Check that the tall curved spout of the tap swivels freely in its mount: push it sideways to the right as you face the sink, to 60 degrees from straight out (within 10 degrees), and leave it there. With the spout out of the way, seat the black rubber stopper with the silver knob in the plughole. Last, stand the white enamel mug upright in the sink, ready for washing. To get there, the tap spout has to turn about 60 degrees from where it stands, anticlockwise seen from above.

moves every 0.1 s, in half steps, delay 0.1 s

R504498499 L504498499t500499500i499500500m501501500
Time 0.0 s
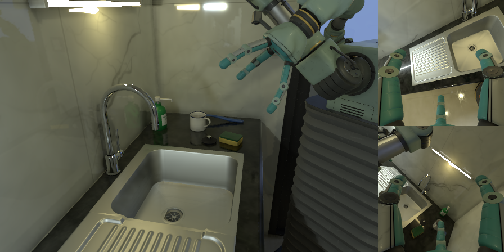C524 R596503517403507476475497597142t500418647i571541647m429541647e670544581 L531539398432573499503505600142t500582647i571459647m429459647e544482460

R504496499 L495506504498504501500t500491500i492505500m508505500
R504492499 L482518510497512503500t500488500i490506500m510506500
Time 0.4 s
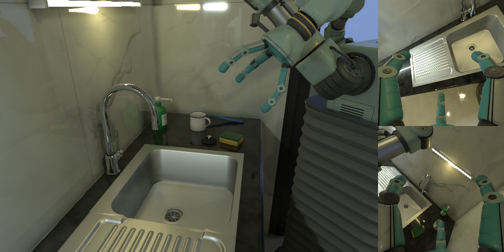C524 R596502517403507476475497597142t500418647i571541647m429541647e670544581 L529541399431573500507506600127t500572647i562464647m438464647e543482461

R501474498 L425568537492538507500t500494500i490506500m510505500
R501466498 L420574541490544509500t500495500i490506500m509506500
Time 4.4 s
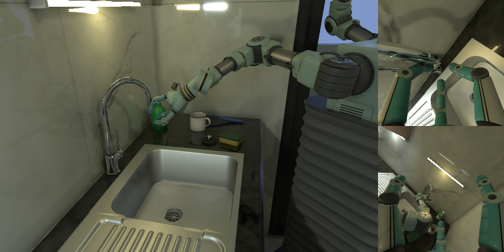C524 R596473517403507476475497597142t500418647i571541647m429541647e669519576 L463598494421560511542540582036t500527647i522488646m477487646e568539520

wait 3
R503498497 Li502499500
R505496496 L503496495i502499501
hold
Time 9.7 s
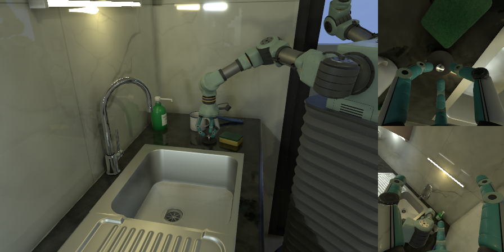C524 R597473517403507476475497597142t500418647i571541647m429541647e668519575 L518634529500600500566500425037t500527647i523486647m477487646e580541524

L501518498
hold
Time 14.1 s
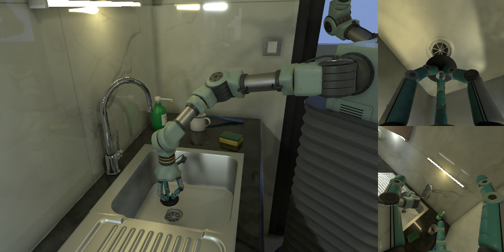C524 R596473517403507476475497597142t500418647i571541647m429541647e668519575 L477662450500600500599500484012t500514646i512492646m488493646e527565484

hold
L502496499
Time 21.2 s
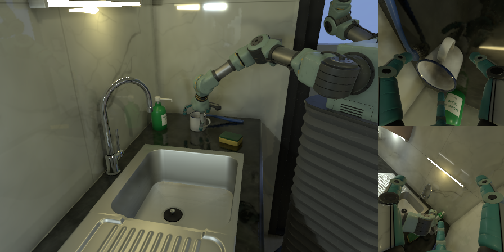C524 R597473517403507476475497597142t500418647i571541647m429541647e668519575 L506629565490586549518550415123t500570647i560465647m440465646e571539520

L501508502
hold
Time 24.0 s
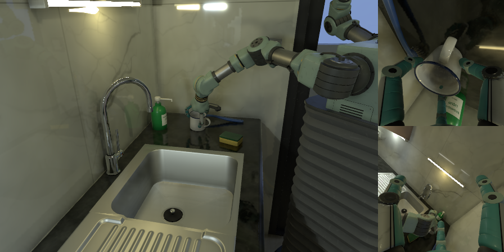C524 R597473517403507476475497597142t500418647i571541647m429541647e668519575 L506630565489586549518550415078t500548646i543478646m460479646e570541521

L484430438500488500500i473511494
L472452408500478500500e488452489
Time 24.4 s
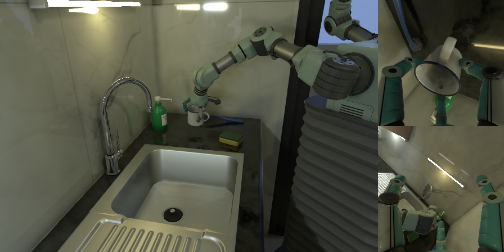C524 R597473517403507476475497597142t500418647i571541647m429541647e668519575 L503618554485586548524550417078t500547646i542477646m460478646e572531520

L450500369500468500500t500483497m528512493
L450502369499466498500
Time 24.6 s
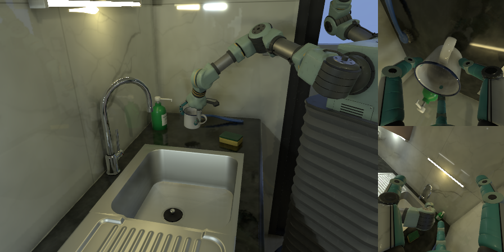C524 R597473517403507476475497597142t500418647i571541647m429541647e668519575 L499618543481586547532550420078t500547646i542477646m460478646e569528518

L450500369500466500500e446496474
L452500368500466500500e446496472
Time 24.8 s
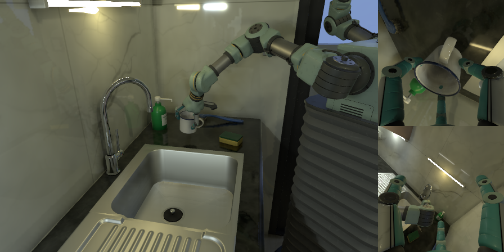C524 R597473517403507476475497597142t500418647i571541647m429541647e668519575 L494619532477586544540550423078t500547646i542477646m460478646e566527517

L452500368500468500500e443496469
L452500368500468500500i472511494e440500466
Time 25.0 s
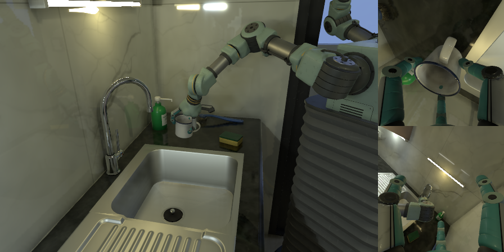C524 R597473517403507476475497597142t500418647i571541647m429541647e668519575 L490619521472586542548551428078t500547646i542477646m460478646e562526514

L452500368500466500500e439504464
L453502370498466501500e438506460
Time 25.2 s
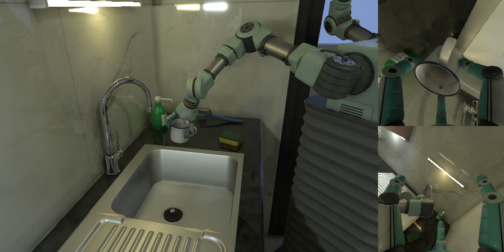C524 R597473517403507476475497597142t500418647i571541647m429541647e668519575 L485619510468586539554551433078t500547646i542477646m460478646e556526511

L453508372498466501500i472510494m529511493e438516460
L454520376498468501500
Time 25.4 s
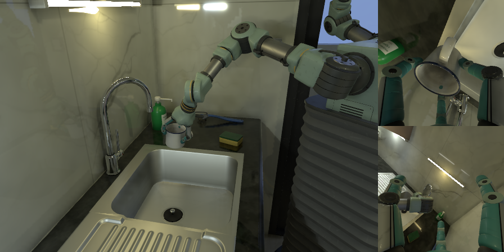C524 R597473517403507476475497597142t500418647i571541647m429541647e668519575 L481620498465586536561550439078t500547646i542477646m460478646e551526508

L460544389500472500500
L470570413500478500500
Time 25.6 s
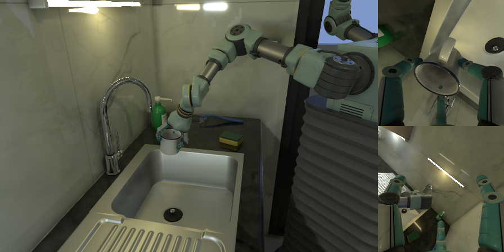C524 R597473517403507476475497597142t500418647i571541647m429541647e668519575 L477622488461587532566550444078t500546646i542476646m460477646e546528504

L480594439500484500500
L489610464500490500500e473606487
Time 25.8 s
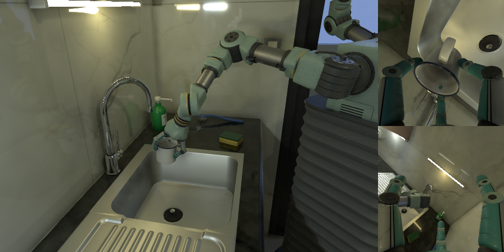C524 R597473517403507476475497597142t500418647i571541647m429541647e668519575 L474628480460587530570550449078t500546646i542476646m460477646e540533501

L496616478501494502500e481612487
L500616485501496502500i472511493m530511492e501628496
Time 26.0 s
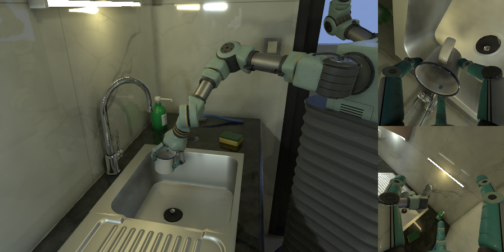C524 R596473517403507476475497597142t500418647i571541647m429541647e668519575 L473638477459587528572550451078t500546646i542476646m460477646e537542500

L503604489501496502500e510622497
L503584491
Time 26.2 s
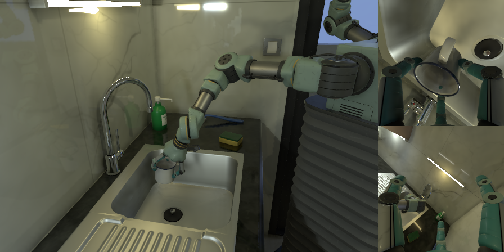C524 R596473517403507476475497597142t500418647i571541647m429541647e668519575 L472649476458586528572550452078t500546646i542476646m460477646e536552499

L503552495
L503526497500498500500
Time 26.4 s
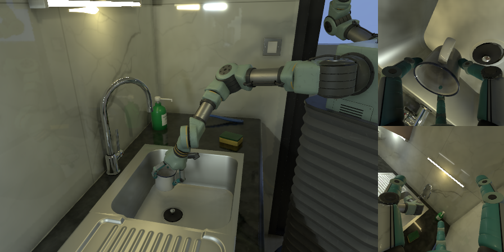C524 R596473517403507476475497597142t500418647i571541647m429541647e668519575 L472656476458586528572550452078t500546646i542476646m460477646e538562498

hold
hold
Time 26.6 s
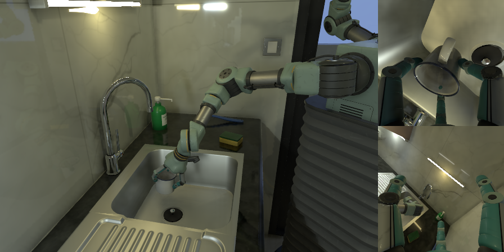C524 R596473517403507476475497597142t500418647i571541647m429541647e668519575 L472659475458586528572550453078t500546646i542476646m460477646e538565498

Lt500485497i471510493
hold
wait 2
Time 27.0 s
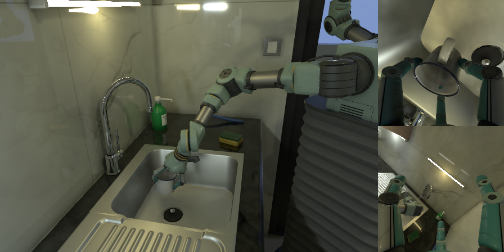C524 R597473517403507476475497597142t500418647i571541647m429541647e668519575 L472659476458587527573550453078t500546646i542475646m460477646e538565498

L502494501
hold
hold
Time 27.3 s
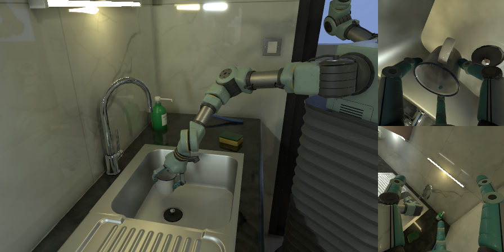C524 R596473517403507476475497597142t500418647i571541647m429541647e668519575 L472659476458587527573550453078t500546646i542475646m460477646e538565498

hold
L502512499496500495500e506520500
L502530499495500489500t500486497i471509493m530510492e510540497
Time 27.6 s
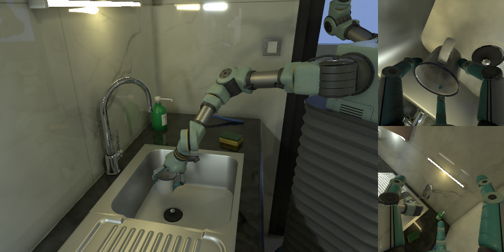C524 R597473517403507476475497597142t500418647i571541647m429541647e668519575 L472659476458587527573550453078t500546646i542475646m460477646e538565498

L504548499491502484500
L504552499491500484500
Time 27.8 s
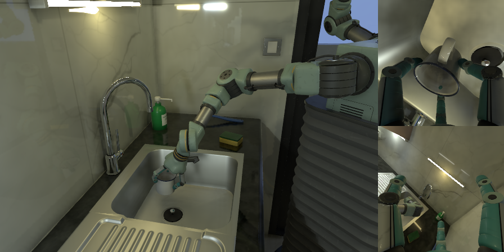C524 R597473517403507476475497597142t500418647i571541647m429541647e668519575 L472661476460588526574548452078t500546646i542475646m460477646e539568498

L504546499492500488500
L504536499
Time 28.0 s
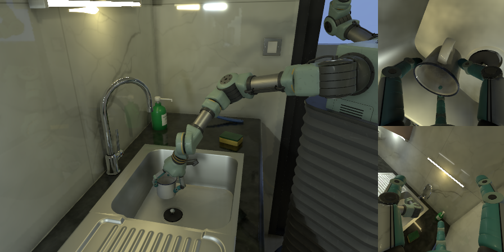C524 R597473517403507476475497597142t500418647i571541647m429541647e668519575 L472666476465591524576542451078t500546646i542475646m460476646e539571497

L504526499
L504520499e506532492
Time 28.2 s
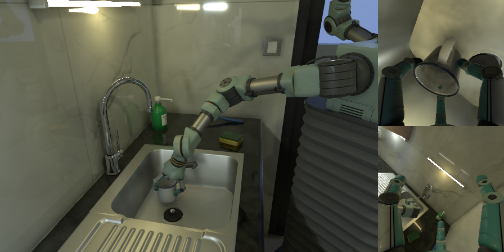C524 R596473517403507476475497597142t500418647i571541647m429541647e668519575 L472670476468592522577539450078t500546646i542475646m460476646e538574495

L502512499500500500500
Lt500488498m530510492
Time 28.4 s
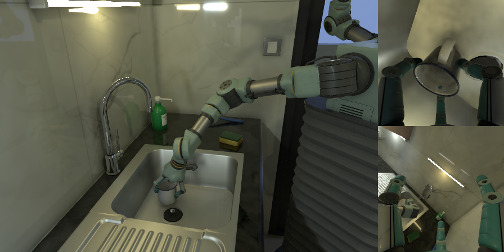C524 R597473517403507476475497597142t500418647i571541647m429541647e668519575 L473672476468592522577539450078t500546646i542475646m460476646e539576495

hold
hold
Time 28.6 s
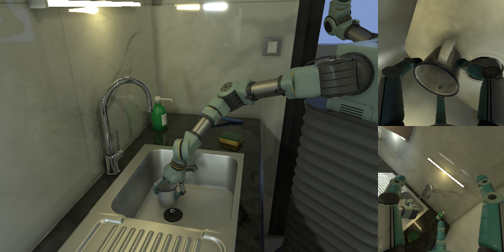C524 R597473517403507476475497597142t500418647i571541647m429541647e668519575 L473673476468592522577539450078t500546646i542475646m460476646e539578494

hold
L504496499t500494499i485505498m515505497
Lt500499500i500500501m500500501
Lt500501500i501499500m499499500
Lt500503500i502499500m498499500
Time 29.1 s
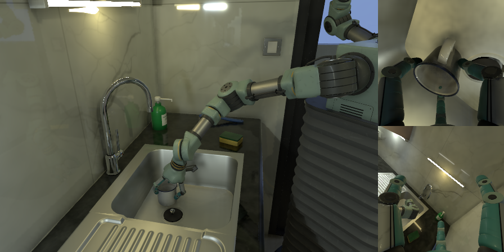C524 R597473517403507476475497597142t500418647i571541647m429541647e668519575 L473673476468592522577539450080t500546646i543475647m459476646e539578494

Lt500504500i502498500m498499500
Lt500509500i506496500m494497500
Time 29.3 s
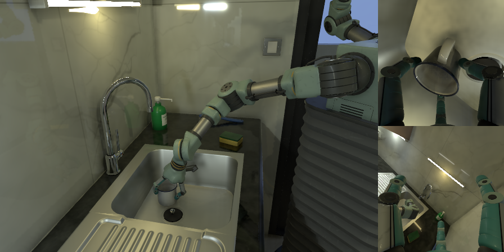C524 R597473517403507476475497597142t500418647i571541647m429541647e668519575 L473673476468592522577539450084t500548646i545474647m457475647e539578494

Lt500516500i513493500m487493500
Lt500516501m486492500
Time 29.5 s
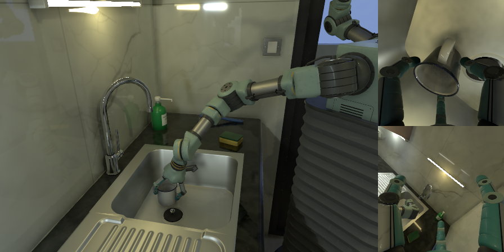C524 R597473517403507476475497597142t500418647i571541647m429541647e668519575 L473673476468592522577539450092t500554646i548471647m454473647e539578494

Lt500510500
Lt500504500
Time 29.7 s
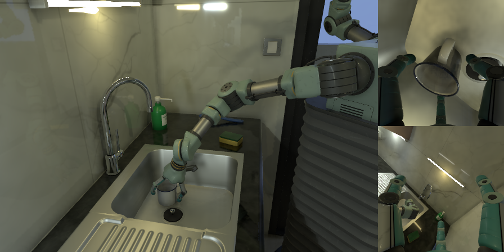C524 R597473517403507476475497597142t500418647i571541647m429541647e668519575 L473673476468592522577539450110t500563647i555468647m446469647e539578494

hold
hold
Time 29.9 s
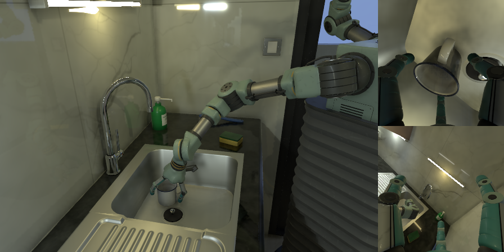C524 R597473517403507476475497597142t500418647i571541647m429541647e668519575 L473673476468592522577539450117t500567647i557467647m442466647e539578494

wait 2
L505484496
L511466495
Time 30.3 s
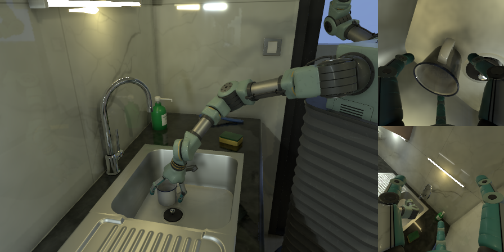C524 R597473517403507476475497597142t500418647i571541647m429541647e668519575 L473673476468592522577539450117t500567647i557467647m442466647e539578494

L516442491
L521424487
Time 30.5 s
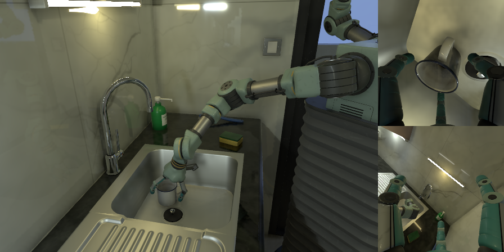C524 R596473517403507476475497597142t500418647i571541647m429541647e668519575 L473670475468592522577539450117t500567647i558467647m442466647e539576495

L525412484502500501500
L526404482504500507500
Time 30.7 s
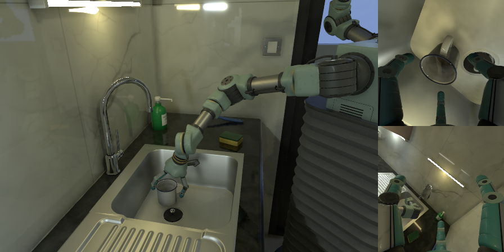C524 R597473517403507476475497597142t500418647i571541647m429541647e668519575 L475664474468592522577539450117t500567647i558467647m442466647e540572497

L529396479510500514500
L535386477515500523500e506430521
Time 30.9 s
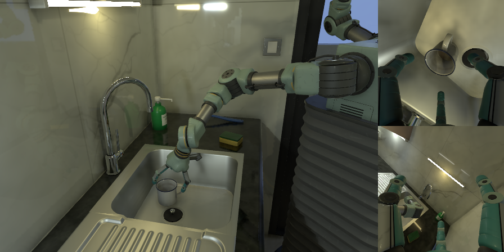C524 R597473517403507476475497597142t500418647i571541647m429541647e668519575 L477656473466591523576541451117t500567647i558467647m442466647e540567500

L538376474519500530500e502428514
L540372473522500533500e498426509
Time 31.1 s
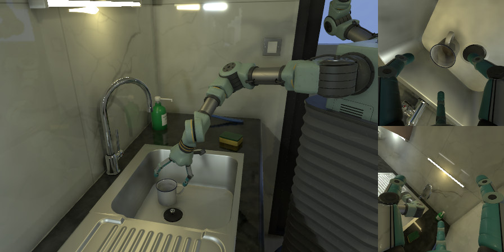C524 R597473517403507476475497597142t500418647i571541647m429541647e668519575 L479649472462589526574546452117t500567647i558467647m442466647e541561502

Re501506502 L538374474522500533500e494430500
L536378475522502531500
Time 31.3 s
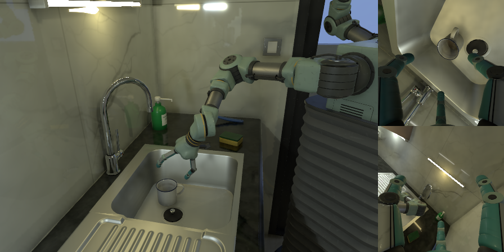C524 R597473517403507476475497597142t500418647i571541647m429541647e668519575 L483635469451581533568559456118t500567647i558467647m442466647e541554503

L530392476519502528500
L525416480515500521500
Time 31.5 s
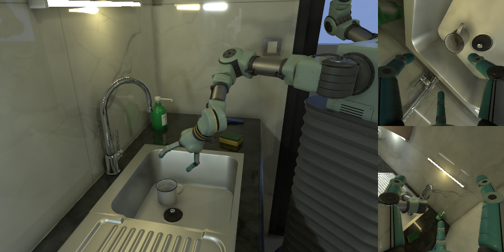C524 R597472517403507476475497597142t500418647i571541647m429541647e668519575 L486625467444574538562567460118t500567647i558467647m442466647e540548502

L517446488510500514500
L510472493
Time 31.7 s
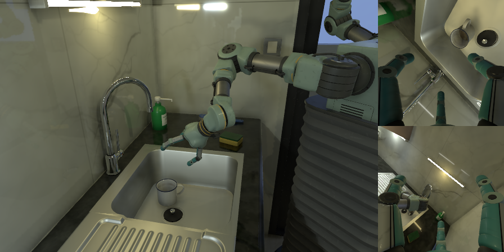C524 R597473517403507476475497597142t500418647i571541647m429541647e668519575 L487618466440569540558573463118t500567647i558467647m442466647e538544501

L505488496
hold
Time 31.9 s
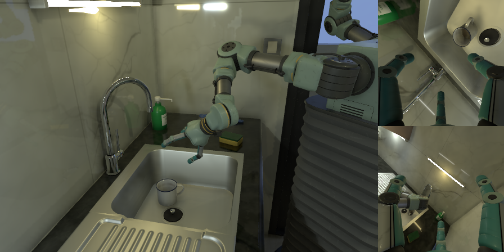C524 R597473517403507476475497597142t500418647i571541647m429541647e668519575 L488616465438567542556574464118t500567647i558467647m442466647e538542500

hold
hold
